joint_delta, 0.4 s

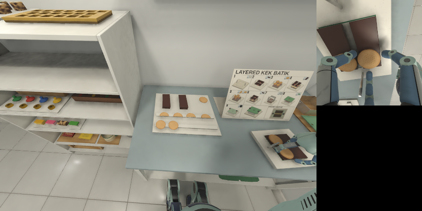R joints 56 22 102 12 51 150, 265 -398 866, 0 1 -100, -84 54 0, 68, tips 0 -42 147, 36 20 146, -36 21 147. Torso joints 154. Base. Camera 59 216 1400, 64 5 -76, 8 -100 0

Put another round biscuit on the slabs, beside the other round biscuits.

R473400509485582486503t500499500i500500500m498501500 B500500500
